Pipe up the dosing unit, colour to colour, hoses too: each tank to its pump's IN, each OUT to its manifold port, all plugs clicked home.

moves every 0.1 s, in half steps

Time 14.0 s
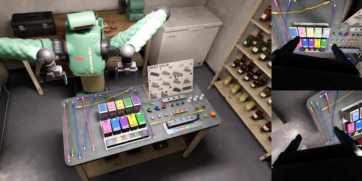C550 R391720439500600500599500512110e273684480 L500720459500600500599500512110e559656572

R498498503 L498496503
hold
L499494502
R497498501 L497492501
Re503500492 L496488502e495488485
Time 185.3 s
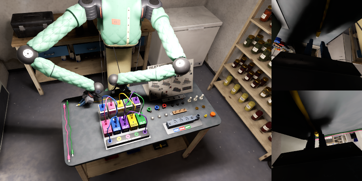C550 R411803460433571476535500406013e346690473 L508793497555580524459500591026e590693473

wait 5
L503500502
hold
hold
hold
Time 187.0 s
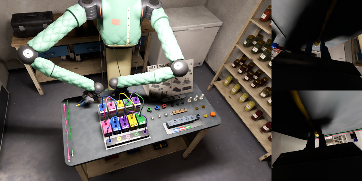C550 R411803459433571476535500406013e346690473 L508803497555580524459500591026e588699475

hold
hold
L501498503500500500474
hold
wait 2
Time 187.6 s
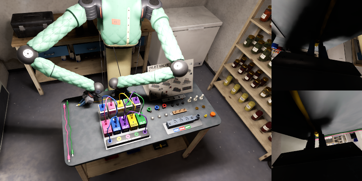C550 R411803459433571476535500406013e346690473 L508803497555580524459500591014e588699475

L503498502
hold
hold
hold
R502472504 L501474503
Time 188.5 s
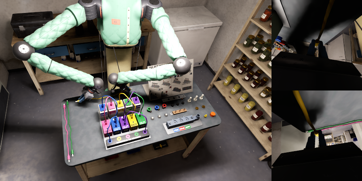C550 R412787460434571475535500406013e342681474 L508788497555580524460500591013e591690473

R505386503501500496500 L497386501498500506500
R507384500503500492500 L500384500496500509500e533428500
R508386496505498489500 L503388499495500511500e540428505
R513386487507496483500 L506386494493500517500e551428514
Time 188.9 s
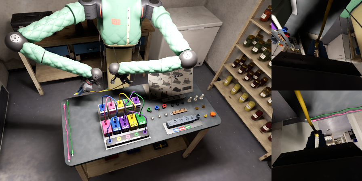C550 R413765460438575476536500407013e334669479 L507765496550584522460501592013e597676473

R519390479509494479500 L507390490491500521500e558432521
R528394468511490476500 L509396482489500524500
R536402459513486473500e475446527 L510404473490502527500
R546412451514484471500 L510412466487502530500
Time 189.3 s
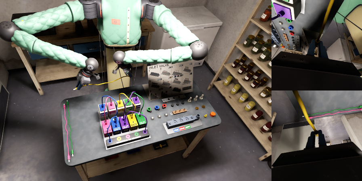C550 R418744453454586479542500409013e326657487 L508744492535592515460500592013e611662479

R555420445515482469500 L506420461486502532500
R560432446515482469500 L504434457486502532500
R561442444517480470500 L504442454486502532500
R562450445519480472500 L505450453486502532500
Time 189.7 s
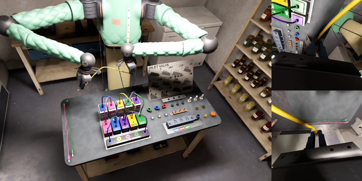C550 R429729442475596485554500416013e325651488 L509729483514599506462500592013e626657489

R562460445519480472500 L505460453486502532500
R565466445519480472500e531496468 L505466448488502533500e557510552
R564472446519480474500 L507474449489502531500
R564478446521478475500 L506480447487500530500
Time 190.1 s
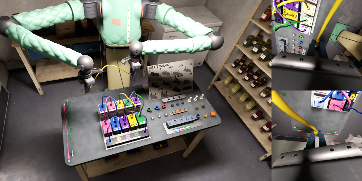C550 R442722430496600497565500424013e330650483 L510722472492600497463500593013e638658499

R566486447523478477500 L506486447486500532500
R567490446523478477500 L507490442486502532500
R566494447524478478500 L509494443486502532500
R566496447524478478500 L508496441487502530500
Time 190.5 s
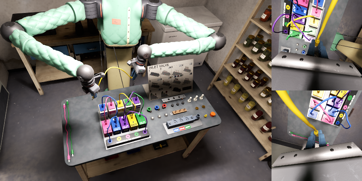C550 R455721418511598514577501436013e340654474 L511721460471595489464500593013e646664508

R567498449525478480500e583528440 L509496439487502530500e527534535
R566498450527478482500e591526438 L508498436489502531500
R566498450527478482500 L510496434488502533500
R567496449527476484500 L509496432488502533500
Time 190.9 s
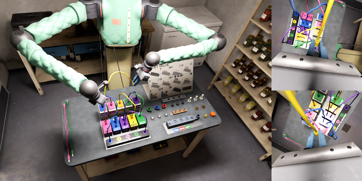C550 R469721407521591535586500449013e355658463 L513720447451585482465500594013e652671516

R566496450526476486500 L509496432487502530500
R568496451528476487500 L510498430489502528500
R566500450528476487500 L512500427489502528500
R564514454525476490500 L512512427490502527500e489548498
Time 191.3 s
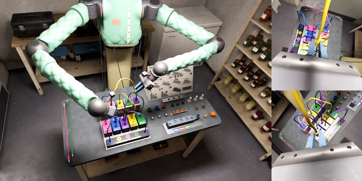C550 R483721396521580556594500465013e378665453 L516721431434572477467500594013e654680519

R560534456522476493500 L510528430491502525500
R548562467517480497500 L507552442492500519500
R531584478511486498500 L505572460497500512500
R515590488e592556491 L500576478
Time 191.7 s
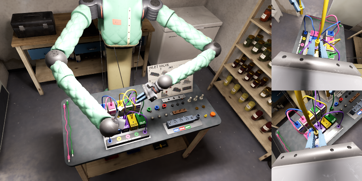C550 R493730389516571568597501477013e402675447 L518729420425561475468500595013e652690520

R505586496500496500500e574548496 L495574489
R498578499 L495568497498500499500
R499580502 L497568501
R499580502 L500570500
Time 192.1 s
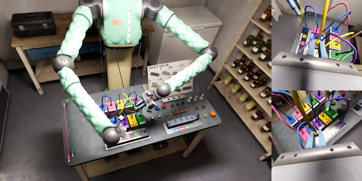C550 R494750387514570570598500480013e409683447 L518746417424560475468500595013e649698520

R499578502 L499568502e479536491
R499576502 L497568501
R496574502 L496564502
R495572504 L496564502
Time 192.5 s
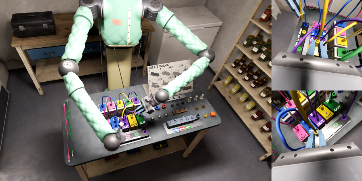C550 R495766387514570570598501480013e414691448 L518760417424560475469500595013e647704520

R497570505 L498560503
R498562503 L498556503
R498556503 L499548502
R497542505 L496538502
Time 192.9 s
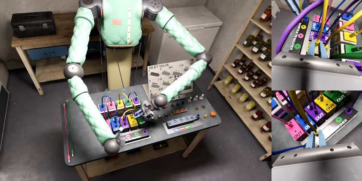C550 R495780387514570570598500480013e420699450 L518772417424560475468500595013e645711521

R497532505 L496528502
R497518505 L496516502
R498510503 L498508503
hold
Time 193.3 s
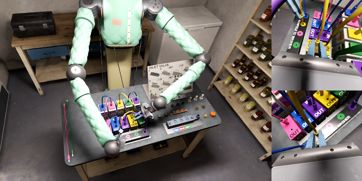C550 R495785387514571569598501480013e422702451 L518777417424560475468500595013e644713521

L499498502
L497496501
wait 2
R497498505
hold
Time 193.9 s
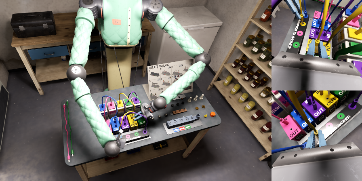C550 R495785387514571569598501480013e423702451 L518777417424560475468500595013e644713521

hold
L496496502
L493496503
hold
hold
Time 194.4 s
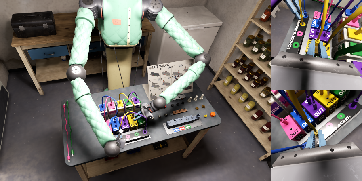C550 R495785387514571569598501480013e422702451 L518777417424560475468500595013e644713521

L497496501
hold
R496498502503500499500 L496498502498500503500
R495498504508498498500 L496504502493500514500
R495502508512498496500 L496512502492500519500
